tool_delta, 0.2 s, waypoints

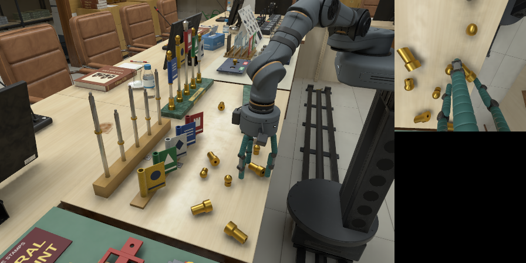R 166 512 638, 0 100 0, 81 0 59, 74. Base. Camera 535, 0 52 86, 100 0 0

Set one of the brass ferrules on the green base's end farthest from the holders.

R500500505 B500500500
